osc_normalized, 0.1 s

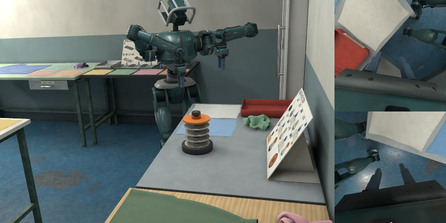R 340 -68 165, 0 1 -100, 100 1 0, 50. L 340 208 251, 0 -1 -100, -100 1 0, 50. Base. Camera 2476 -671 712, -93 22 -31, 25 97 -6

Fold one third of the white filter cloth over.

[0.000, 0.000, -0.052, 0.000, 0.000, 0.000, 0.09, 0.001, 0.000, -0.052, 0.000, 0.000, 0.000, 0.10, 0.000, 0.000, 0.000]
